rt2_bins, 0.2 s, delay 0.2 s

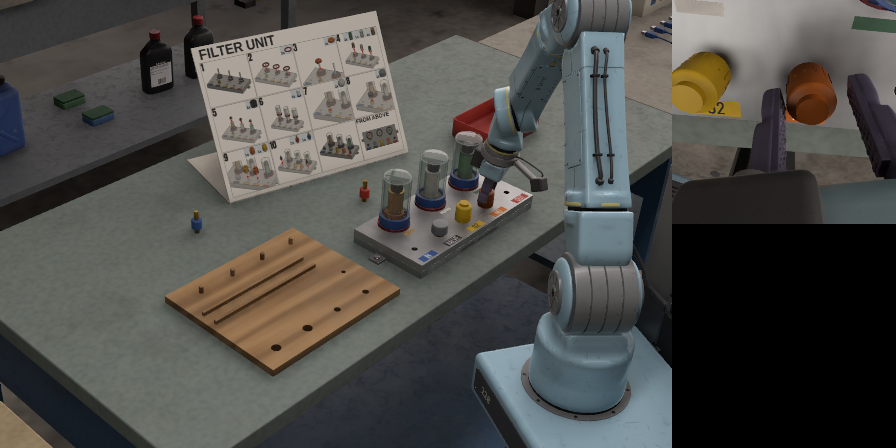R 21 -455 911, 13 -14 -98, -68 -73 1, 39. Base. Camera 802 1040 1918, -26 -80 -55, -96 29 4

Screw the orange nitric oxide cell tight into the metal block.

0 127 127 128 128 128 132 188 128 128 128
